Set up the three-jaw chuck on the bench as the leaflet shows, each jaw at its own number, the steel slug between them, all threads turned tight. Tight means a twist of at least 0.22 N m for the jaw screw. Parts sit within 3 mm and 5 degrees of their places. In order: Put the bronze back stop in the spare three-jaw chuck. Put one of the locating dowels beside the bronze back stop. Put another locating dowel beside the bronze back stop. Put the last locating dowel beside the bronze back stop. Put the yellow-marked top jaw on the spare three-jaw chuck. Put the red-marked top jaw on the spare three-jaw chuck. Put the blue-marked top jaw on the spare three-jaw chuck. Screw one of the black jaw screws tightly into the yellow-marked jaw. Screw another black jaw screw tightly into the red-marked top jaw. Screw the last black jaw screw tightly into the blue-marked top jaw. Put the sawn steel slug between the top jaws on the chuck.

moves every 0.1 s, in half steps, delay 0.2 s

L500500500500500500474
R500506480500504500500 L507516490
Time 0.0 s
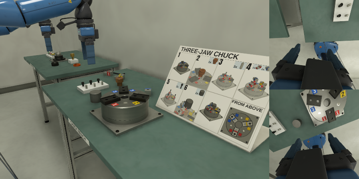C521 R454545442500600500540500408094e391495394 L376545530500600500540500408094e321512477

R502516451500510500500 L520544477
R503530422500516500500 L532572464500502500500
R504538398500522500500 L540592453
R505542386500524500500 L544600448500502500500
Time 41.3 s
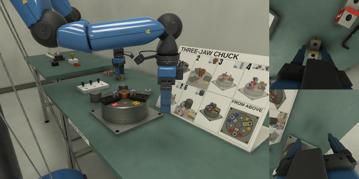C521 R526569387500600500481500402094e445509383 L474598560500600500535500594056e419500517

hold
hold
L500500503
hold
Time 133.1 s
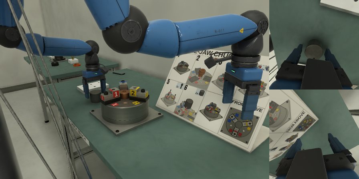C521 R575569375500600500506500400094e498509353 L450595472500600500578500563080e393513421

hold
hold
hold
hold
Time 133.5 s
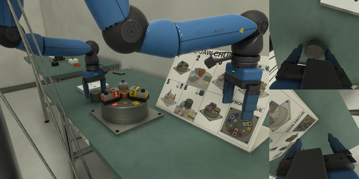C521 R575569375500600500506500400094e498509353 L450595472500600500578500563074e393513421

hold
hold
hold
L501470498
L504438495500502500500
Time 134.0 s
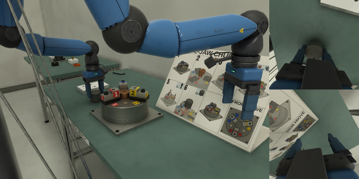C521 R575569375500600500506500400094e498509353 L450595472500600500578500563057e393513421

L512416484501508498500
L518410466500516500500
L528420449500522500500
L537436438500528500500
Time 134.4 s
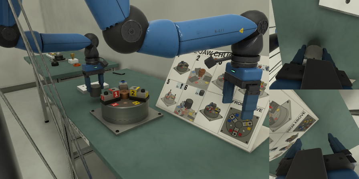C521 R575569376500600500506500400094e498509353 L452582469500600500581500559057e389513420

L545446434498532499500
L552450434498534499500
L558454436498534499500
L562456437498534499500
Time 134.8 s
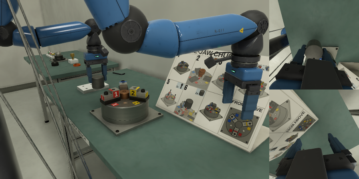C521 R575569375500600500506500400094e498509353 L460569456499600500592501540057e387513427

L566462439500534500500
L569470444501534498500
L571478448498534499500
L572486454498534499500
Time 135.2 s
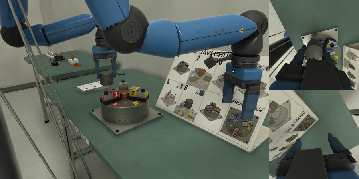C521 R575569376500600500506500400094e498509353 L474561443499600500599501515057e397515434

L559496464498528499500
L542502477498520499500
L522500487
L506494495
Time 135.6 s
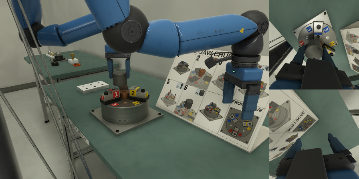C521 R575569375500600500506500400094e498509353 L488561434499600500600501492057e410516435

hold
hold
hold
hold
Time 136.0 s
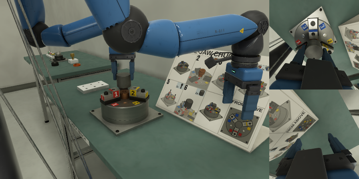C521 R575569375500600500506500400094e498509353 L489561433500600499599500490057e411516435

hold
L498494499
L498498499
L498502499
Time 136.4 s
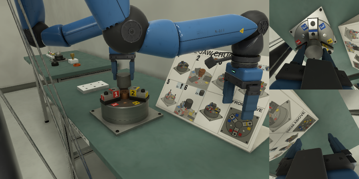C521 R575569375500600500506500400094e498509353 L490562433500600499599500490057e411516435

L498504499
L498504499
L498504499
L498504499
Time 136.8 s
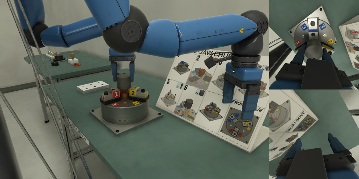C521 R575569375500600500506500400094e498509353 L489564433500600499599500490057e410516435

L498504499
L498504499
L498504499
L498504499
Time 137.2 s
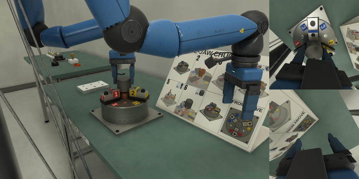C521 R575569375500600500506500400094e498509353 L489566433500600499599500490057e410516435

L500504500
L500500500
L500500500500502500500
hold
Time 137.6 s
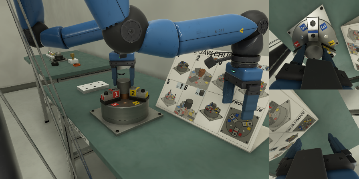C521 R575569375500600500506500400094e498509353 L489568433500600500599500490057e410516435

hold
L499502502500500500514
L500500500
hold
L500498500
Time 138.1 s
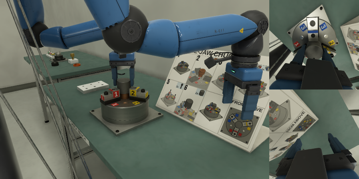C521 R575569375500600500506500400094e498509353 L489568433500600500599500489057e410516435

hold
hold
hold
hold
L497470500
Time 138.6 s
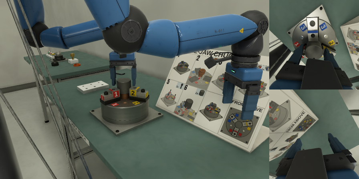C521 R575569375500600500506500400094e498509353 L489567433500600500599500489071e410516435

L496444505500498500508
L486452525500490500500
L473474550500478500500
L455492576500466500500
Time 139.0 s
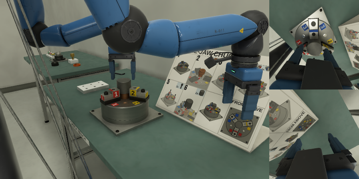C521 R575569375500600500506500400094e498509353 L488559435500600500600500492080e410516435

L443502597500458500500
L438508606500454500500
L437508608502452501500
L437508608502452501500
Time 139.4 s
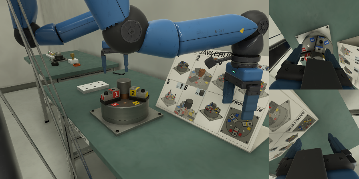C521 R575569375500600500506500400094e498509353 L477559455500600499597500523079e401516433

L441508603502452501500
L450506587503460502500
L462504567503472502500
L480502537502484501500
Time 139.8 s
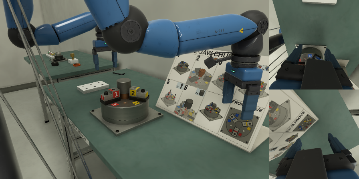C521 R575569375500600500506500400094e498509353 L464560477500600499584500554079e401515429

L493500512
hold
hold
hold
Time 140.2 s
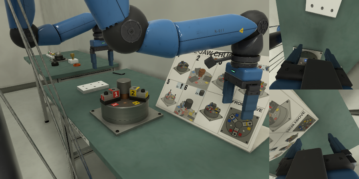C521 R575569375500600500506500400094e498509353 L461560481500600499580500560079e402515429

hold
hold
hold
hold
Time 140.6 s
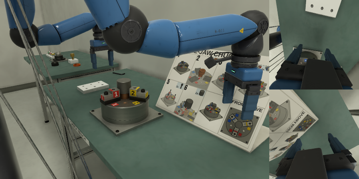C521 R575569375500600500506500400094e498509353 L461560481500600500580500560079e402515429

hold
hold
hold
L500500500
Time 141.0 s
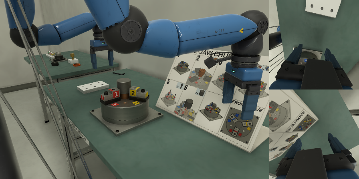C521 R575569375500600500506500400094e498509353 L461560481500600500580500560079e402515429

hold
hold
hold
hold
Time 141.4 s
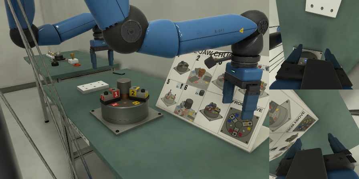C521 R575569375500600500506500400094e498509353 L461560481500600500580500560079e402515429

done
